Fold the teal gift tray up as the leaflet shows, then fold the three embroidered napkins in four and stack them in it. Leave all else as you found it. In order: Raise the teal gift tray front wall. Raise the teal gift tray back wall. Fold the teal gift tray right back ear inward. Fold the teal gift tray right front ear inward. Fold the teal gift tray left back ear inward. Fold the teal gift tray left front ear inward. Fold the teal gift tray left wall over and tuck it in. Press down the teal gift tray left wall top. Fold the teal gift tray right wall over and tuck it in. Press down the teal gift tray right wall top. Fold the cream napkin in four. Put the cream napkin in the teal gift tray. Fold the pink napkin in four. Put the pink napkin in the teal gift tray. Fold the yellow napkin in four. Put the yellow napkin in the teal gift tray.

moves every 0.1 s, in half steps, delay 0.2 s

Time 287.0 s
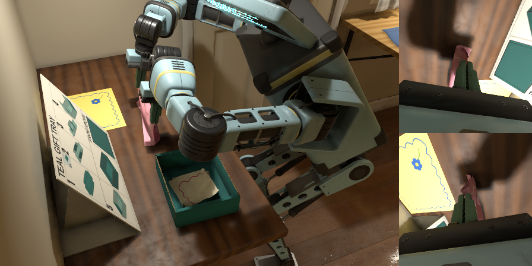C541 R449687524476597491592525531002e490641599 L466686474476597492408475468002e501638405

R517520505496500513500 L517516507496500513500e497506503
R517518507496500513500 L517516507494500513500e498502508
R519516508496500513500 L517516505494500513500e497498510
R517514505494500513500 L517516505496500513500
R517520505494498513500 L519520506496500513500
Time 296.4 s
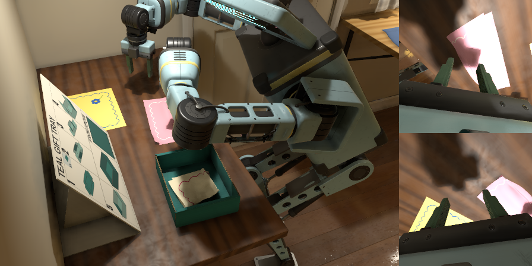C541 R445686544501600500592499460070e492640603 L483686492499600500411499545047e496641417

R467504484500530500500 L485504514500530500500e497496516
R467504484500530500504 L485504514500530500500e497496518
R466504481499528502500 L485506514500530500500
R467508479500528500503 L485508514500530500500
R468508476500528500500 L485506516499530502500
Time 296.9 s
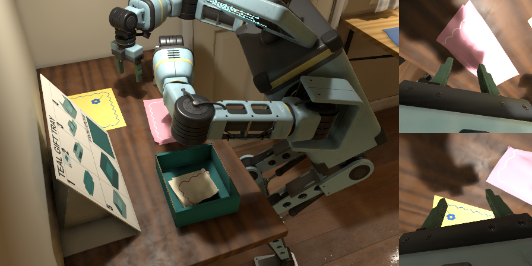C541 R436687540500600500577500436077e488640594 L479687496500600500427500568050e495642422

R471510472499528502504 L485510516500528500504
R472512469499528502500 L485510516500530500500
R472516467500528500503 L485510516502530501500
R474518463500528500500 L485510516502528501500
R476518463499526502500 L487510515500526500500
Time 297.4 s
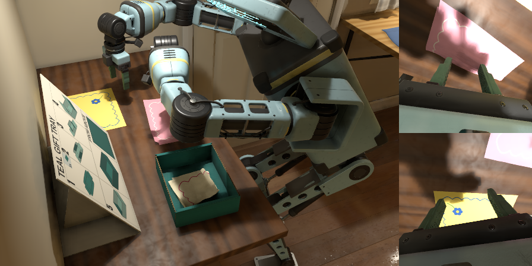C541 R428690532500600500557500418087e484642581 L474689500500600500450500586054e494644427

R480516469499522502500 L488508513500522500500
R484512476500518500500 L490506512500518500503
R488508484500512500500 L494504507499512502500
R493506489499506502503 L497504503499506502500
hold
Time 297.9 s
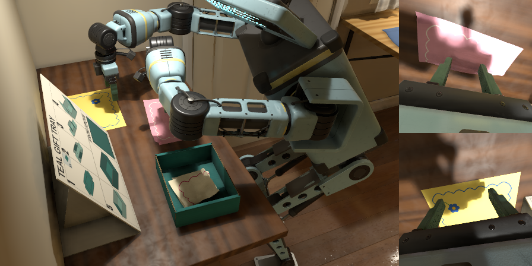C541 R422694524501600500539500408087e482644570 L471692504500600500469500595057e493645431

hold
hold
hold
hold
L502508501500502500500
L501516502
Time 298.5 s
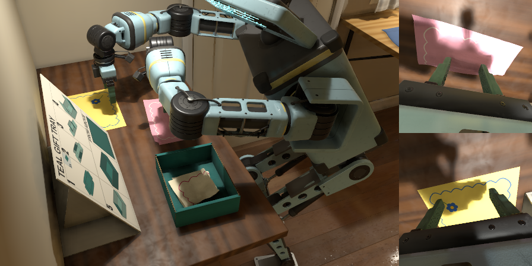C541 R421695523500600500537500407090e482644570 L471692504500600500470500596057e493646431

L501524502
L501528502500502500500
L504530501e499512496
Re501492498 L504530501500502500500e499510498
L500530500e500512500
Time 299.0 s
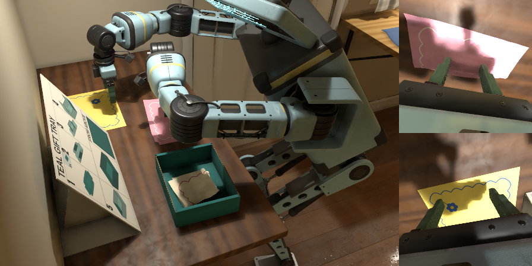C541 R421695523500600500537500407090e482645570 L471699505500600500472500596057e493649431

L500530500
L500526500
L500520500
L500510500500500500497
hold
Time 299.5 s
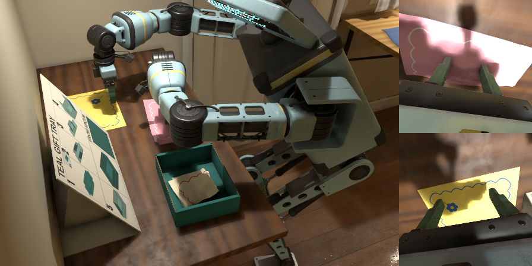C541 R421695523500600500537500407090e482643570 L471706505500600500473500596057e493652431

hold
hold
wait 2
L501502498500500500497
L501502498500500500496
hold
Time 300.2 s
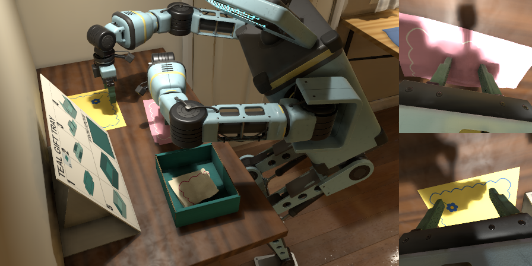C541 R421695523500600500537500407090e482643570 L472706505500600500473500596051e493653430

L500502500500500500503
L500502500500500500497
hold
hold
hold
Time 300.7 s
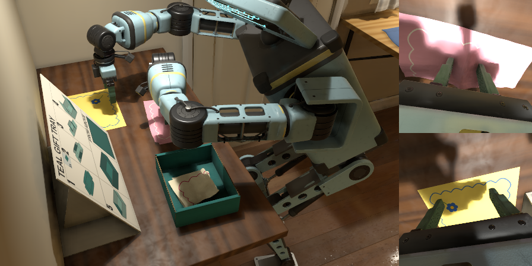C541 R421695523500600500537500407090e482643570 L472706505499600500473499596047e493653430

L498502499498500499497
L498502499498500499508
L500502500500500500500
hold
L500502500500500500496
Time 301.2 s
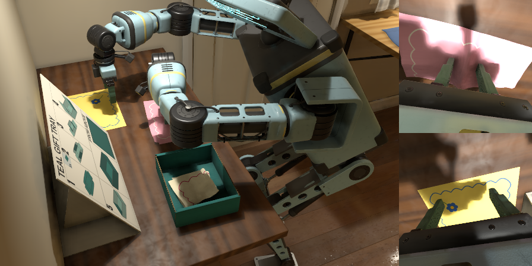C541 R421695523500600500537500407090e482643570 L472706505500600500473500596045e493653430

hold
hold
hold
L500502500500500500497
hold
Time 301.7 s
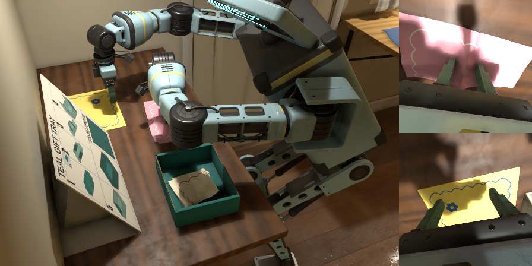C541 R421695523500600500537500407090e482643570 L472706505500600500473500596041e493653430

hold
hold
L499502498498500499496
hold
L500502500
hold
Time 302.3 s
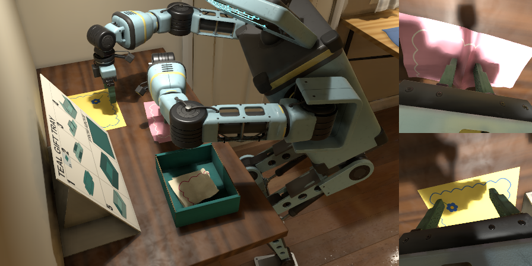C541 R421695523500600500537500407090e482643570 L472706505500600500473500596034e493653431

L500502500500500500497
L500502500500500500497
hold
hold
L500502500500500500496
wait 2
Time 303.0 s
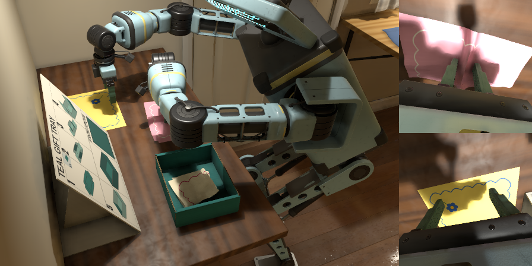C541 R421695523500600500537500407090e482643570 L472706505500600500473500596027e493653431

hold
L501502498500500500496
hold
hold
L498502499
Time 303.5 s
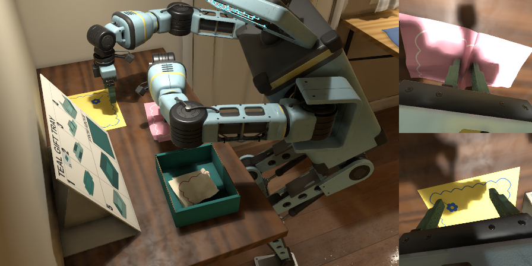C541 R421695523500600500537500407090e482643570 L472706505499600500473499596023e493653430

L498502499498500499497
hold
hold
hold
L500502500500500500496
hold
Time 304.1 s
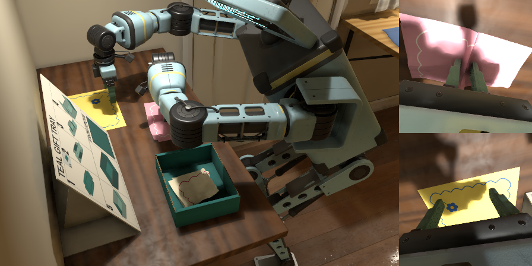C541 R421695523500600500537500407090e482643570 L471706505500600500473500596020e493653431

hold
hold
L500502500500500500497
hold
hold
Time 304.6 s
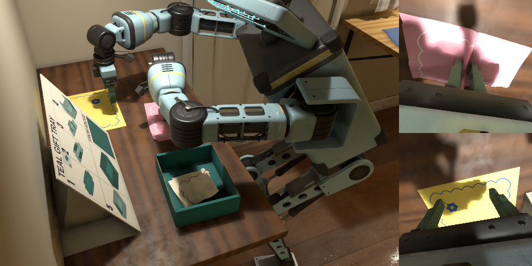C541 R421695523500600500537500407090e482643570 L472706505500600500473500596014e493653431

hold
L501502498500498500496
hold
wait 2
L500502500500500500497
hold
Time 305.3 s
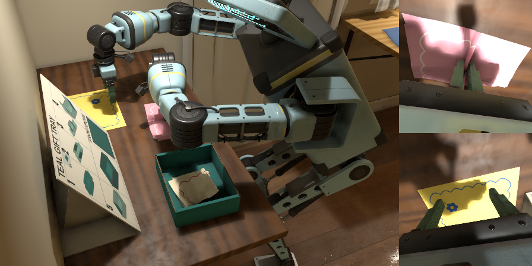C541 R421695523500600500537500407090e482643570 L472706505499600500473500596009e493653430

L498502499500500500506
hold
hold
L500502500498500499497
hold
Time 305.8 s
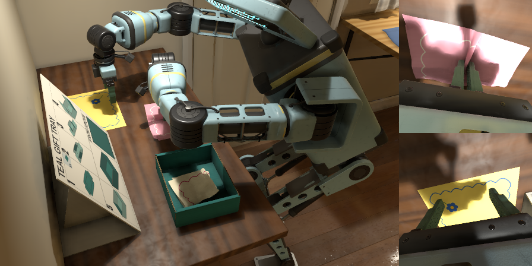C541 R421695523500600500537500407090e482643570 L471706505499600500473499596008e493653430

L500502500500500500506
hold
hold
L500502500500500500495
hold
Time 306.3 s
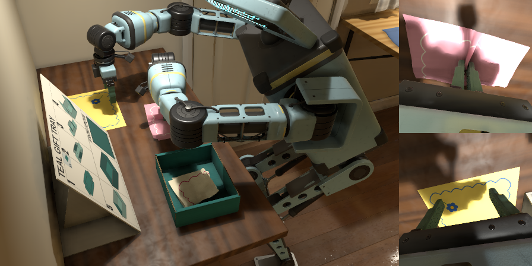C541 R421695523500600500537500407090e482643570 L472706505500600500473500596007e493653431

hold
hold
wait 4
L500498500
L498492499
L498482499
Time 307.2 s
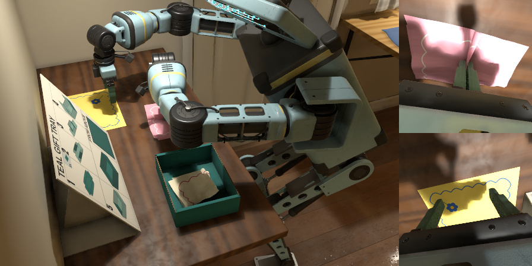C541 R421695523500600500537500407090e482643570 L472706505500600500473500596002e493653431

L500472500
L500468500
L500466500
L500466500
L500466500
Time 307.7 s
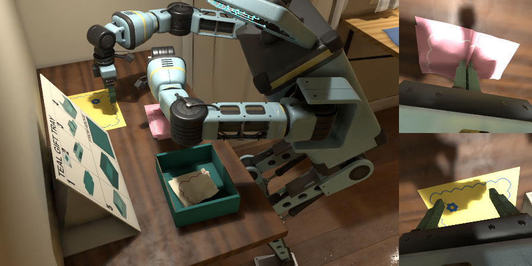C541 R421695523500600500537500407090e482643570 L471699504500600500473500596002e493649431

L500466500e501474504
L500466500
L500466500
L500468500500498500500
L501468496500496500500
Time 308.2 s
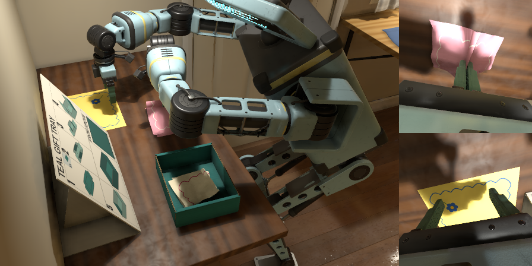C541 R421695523500600500537500407090e482643570 L472689504500600500473500596002e493643431

L502468494501494498500
L502466492500494500500
L503466490500494500500
L503468489500496500500
L502470488500496500500
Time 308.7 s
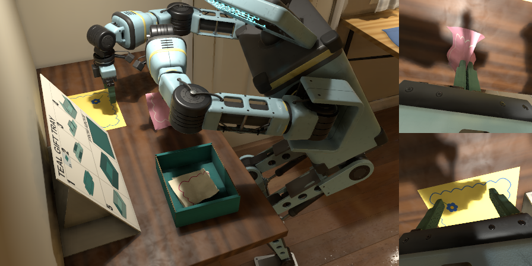C541 R421695523500600500537500407090e482643570 L472680503500600500468500595002e494639430

L502470488498494499500
L503472489
L504480493500498500500
L502490494500498500500
hold
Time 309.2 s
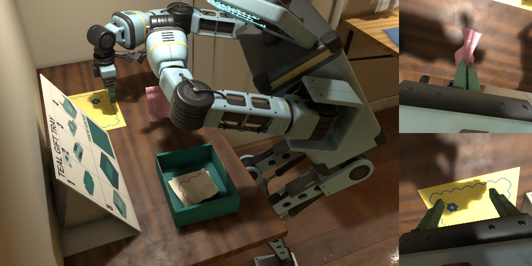C541 R421695523500600500537500407090e482643570 L473673500500600500465500594002e495635428

L500498500
hold
L500500500
hold
hold
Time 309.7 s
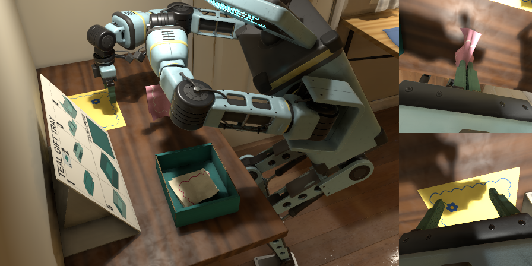C541 R421695523500600500537500407090e482643570 L473672500500600500464500593002e495635428

hold
hold
hold
hold
hold
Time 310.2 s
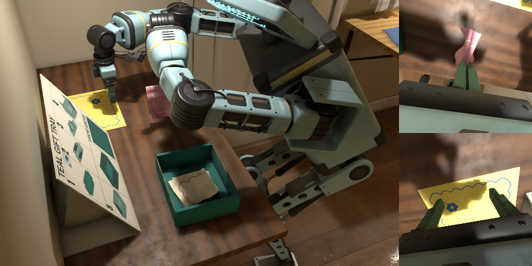C541 R421695523500600500537500407090e482643570 L473672499500600500464500593002e495635428

hold
hold
hold
hold
hold
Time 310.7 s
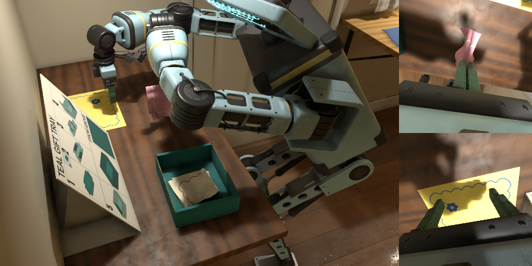C541 R421695523500600500537500407090e482643570 L473672499500600500464500593002e495635428

hold
hold
hold
hold
hold
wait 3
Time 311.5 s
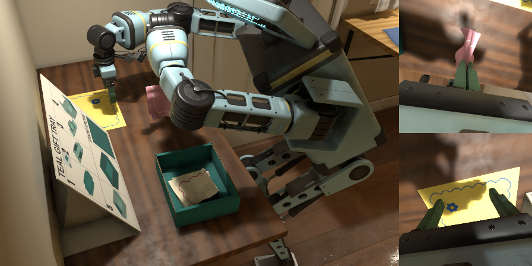C541 R421695523500600500537500407090e482643570 L473672499500600500464500593002e495635428

hold
hold
hold
hold
hold
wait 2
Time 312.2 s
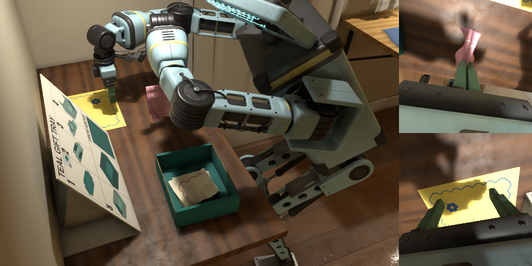C541 R421695523500600500537500407090e482643570 L473672499500600500464500593002e495635428

hold
hold
hold
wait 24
L501498498500498500500e502490499
L501496498500496500500
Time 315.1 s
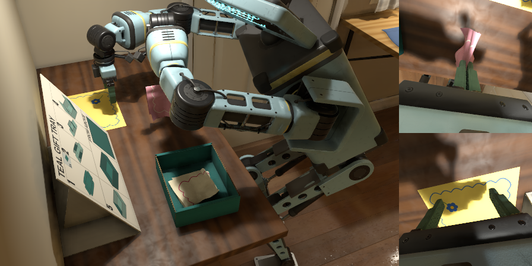C541 R421695523500600500537500407090e482643570 L473672499500600500464500593002e495635428

L502492494500492500500
L503488490500488500500e507478490
L503488489500486500500e511468485
L504486487500482500500e508476486
L505482483500478500500e508486481
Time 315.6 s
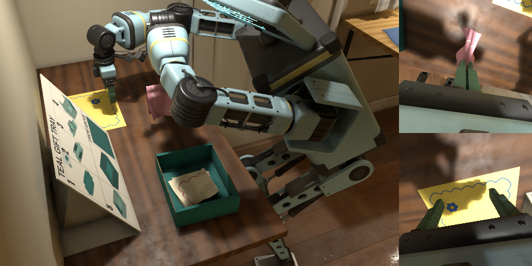C541 R421695523500600500537500407090e482644570 L474670498500600500456500590002e497630426

L506478479500474500500e508486481
L507476477500470500500e511482478
L508476475500468500500
L508482473500466500500
L508484473500464500500
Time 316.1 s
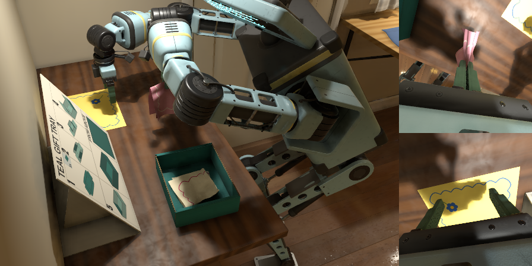C541 R421695523500600500537500407090e482644570 L475664492500600500435500576002e499626420

L506488473500464500500
L508490473500466500500
L508492473501466498500
L508494473500464500500
L508494475498464499500e513488477
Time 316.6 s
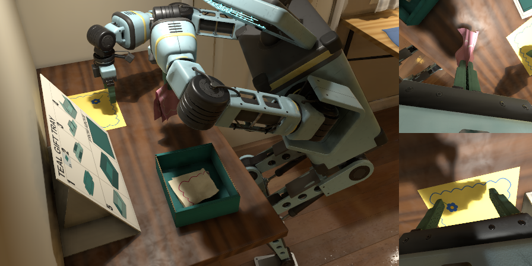C541 R421695523500600500537500407090e482643570 L478661484500600500413500550002e502624413

L508494475498466499500e515484477
L508492475500466500500
L506494473500464500500
L506496473500464500500
L508496473500464500500
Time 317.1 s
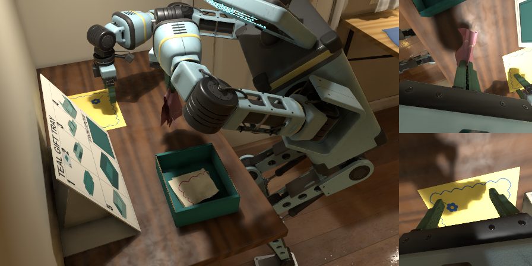C541 R421695523500600500537500407090e482643570 L480659477500600500402500518002e506621407

L508494473500466500500
L508496473500466500500
L509498471500464500500
L509498471500464500500
L507496471500466500500
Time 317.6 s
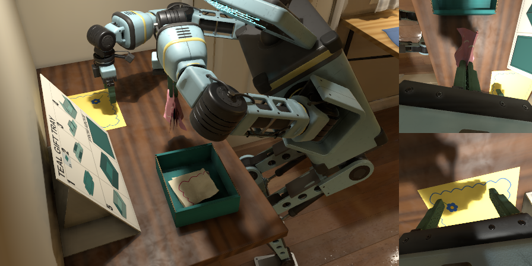C541 R421695523500600500537500407090e482643570 L482658470500600500401500484002e510620400

L509498471500466500500
L509500471500464500500
L509500471498464499500
L509500469498466499500
L507498469500466500500
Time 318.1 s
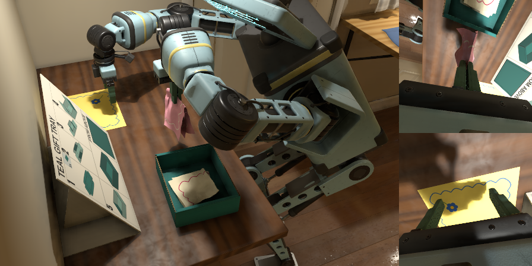C541 R421695523500600500537500407090e482643570 L484658462500600500412500452002e515620393

L508498467500464500500
L510500467500464500500
L510502467500464500500
L510502467500466500500e526496475
L508500467500466500500
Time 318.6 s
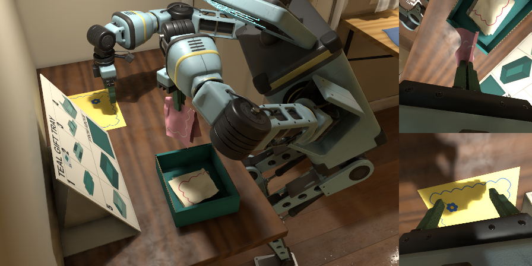C541 R421695523500600500537500407090e482643570 L487658453500600500433500426002e521620386

L510498467500464500500
L510500466500464500500
L508500465500466500500
L508500465500466500500
L510502466500464500500
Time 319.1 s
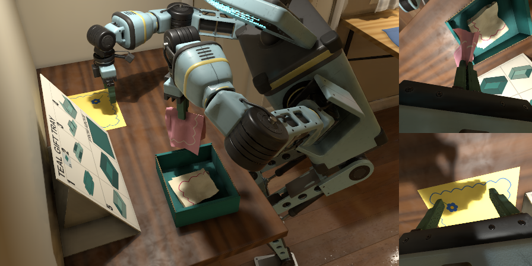C541 R421695523500600500537500407090e482643570 L490658444500600500461500408002e528620379

L510502466500464500500
L508500465498464499500
L510500466498466499500
L510502466500466500500
L511504464500464500500e524522476
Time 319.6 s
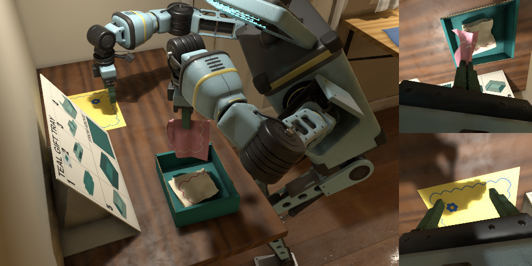C541 R421695523500600500537500407090e482643570 L492658434500600500494500400002e535623373

L512506462500464500500e521528477
L513512464500466500500
L511516470500468500500
L509518476500478500500
L505520483500488500500
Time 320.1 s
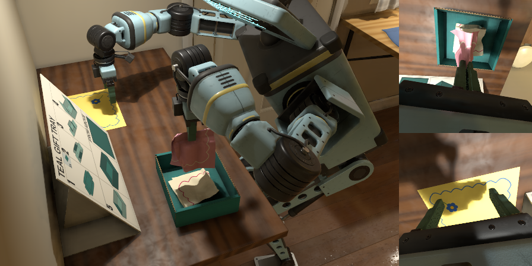C541 R421695523500600500537500407090e482643570 L496660424500600500527500404002e542628367

L503524489500494500500
R500500500 L503526490
L502522494
L501518496
L501514498
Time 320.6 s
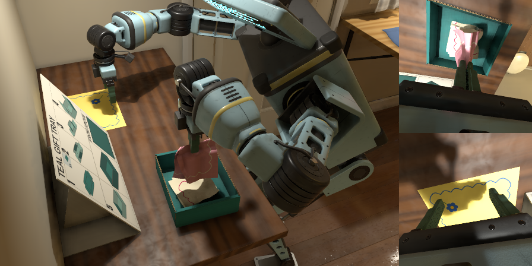C541 R421695523500600500537500407090e482643570 L497667421500600500533500405002e545632364

L501508498
hold
hold
hold
hold
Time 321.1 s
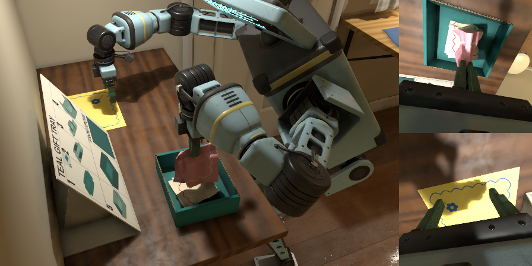C541 R421695523500600500537500407090e482643570 L497669421500600500533500405002e545633364

hold
hold
hold
hold
hold
